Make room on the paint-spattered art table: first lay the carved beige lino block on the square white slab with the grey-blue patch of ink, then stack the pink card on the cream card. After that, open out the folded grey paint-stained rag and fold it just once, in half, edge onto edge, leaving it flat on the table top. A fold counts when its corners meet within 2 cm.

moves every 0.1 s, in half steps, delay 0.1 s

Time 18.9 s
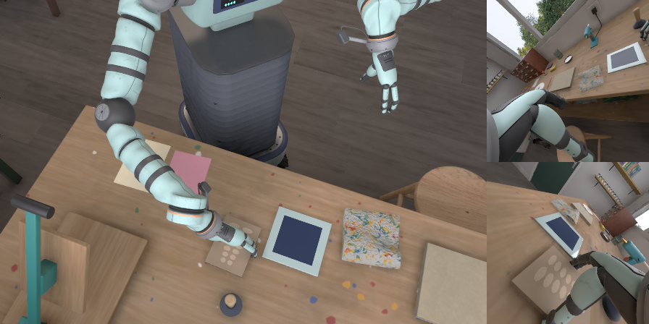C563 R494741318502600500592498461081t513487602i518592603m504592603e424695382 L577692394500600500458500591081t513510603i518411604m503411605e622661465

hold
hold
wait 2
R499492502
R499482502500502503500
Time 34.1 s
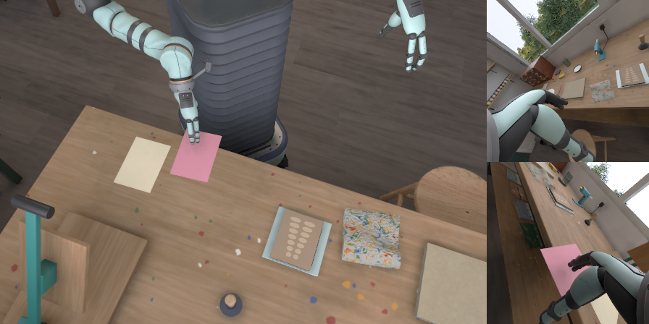C563 R465737401500600500517500401081t514490604i518589604m504590605e400687467 L577655394500600500458499591081t513510603i518411604m503411605e615614472

Re487494481
Re472486456
Re467480443
Rt500508501i500493501m500497500e471480443
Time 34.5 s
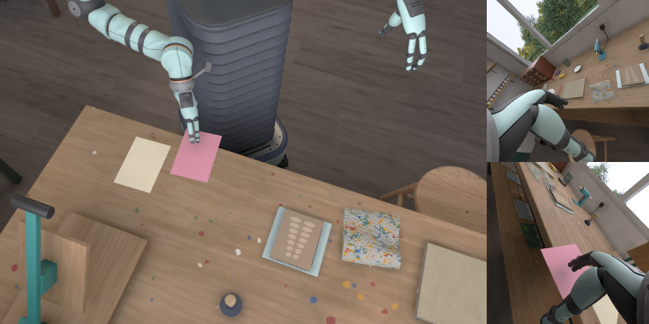C563 R465737401500600500517500401081t513490603i518589604m504590605e397686463 L577655394500600500458500591081t513510603i518411604m503411605e615614472

R502496501497502500500t500514502i500487502m500491500
R503496502493506500500t500516501i500485501m500488500
R507496505486512500500t500514500i500488500m500488500e515512520
R509496504477516501500t500511500i500490500m500488500
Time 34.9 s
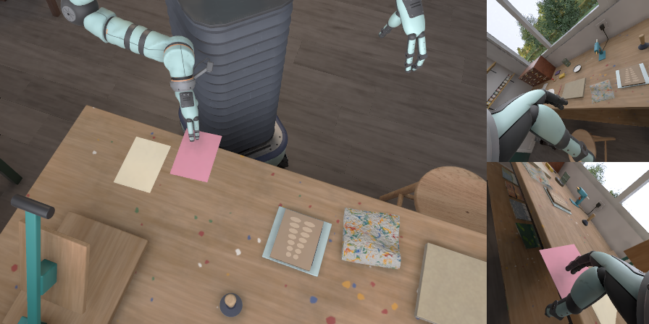C563 R466737401500600494512494401058t513505605i517574605m504578605e395685458 L577655394500600500458499591081t513510603i518411604m503411605e615614472

R512496504474518502500t500506500i500490500m500488500
R512494504473518501500t500506500i500495500m500489500
R512494504472520502500i500496500m500495500
R512496504472520502500t500501500m500500499
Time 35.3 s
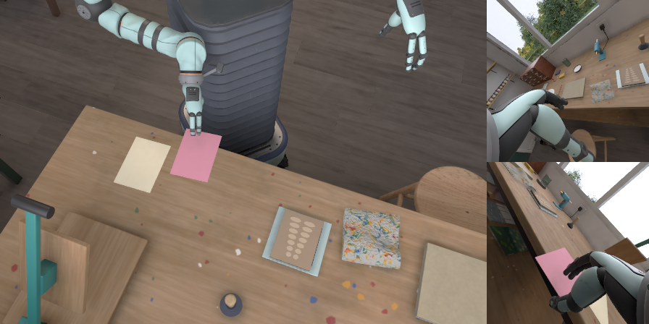C563 R468737401497597476500476403041t513512604i517566605m504566605e401688465 L577655394500600500458499591081t513510603i518411604m503411605e615614472

R512496504473520501500t500505499i500495499m500499499
R512496504473520501500t500501500i500499500m500498500
R512498504472518502500t500504500i500497500
R510502502474516502500t500509499i500494499m500496500
